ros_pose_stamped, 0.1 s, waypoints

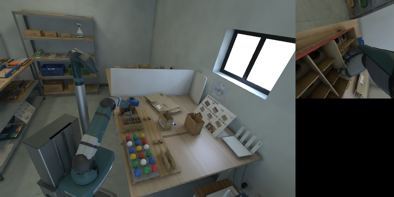R 25 696 852, 44 19 -88, -65 74 -17, 17, tips 15 31 124, 24 62 126, 7 63 125. Base. Camera 482 -369 1761, -24 83 -51, 94 33 10
pose: {position: {x: 0.0253, y: 0.6958, z: 0.8521}, orientation: {x: -0.361, y: 0.900, z: 0.007, w: 0.246}}
gripper: {position: 0.0166}
thumb: {thumb_x: 0.0151, thumb_y: 0.0308, thumb_z: 0.1242}
index: {index_x: 0.0240, index_y: 0.0624, index_z: 0.1256}
middle: {middle_x: 0.0067, middle_y: 0.0625, middle_z: 0.1250}
base: {forward: 0.0000, left: 0.0000, turn_left: 0.000}

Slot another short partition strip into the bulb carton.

pose: {position: {x: 0.0258, y: 0.6962, z: 0.8521}, orientation: {x: -0.340, y: 0.903, z: 0.052, w: 0.256}}
gripper: {position: 0.0163}
thumb: {thumb_x: 0.0151, thumb_y: 0.0304, thumb_z: 0.1242}
index: {index_x: 0.0240, index_y: 0.0629, index_z: 0.1256}
middle: {middle_x: 0.0066, middle_y: 0.0624, middle_z: 0.1250}
base: {forward: -0.0006, left: 0.0000, turn_left: 0.000}
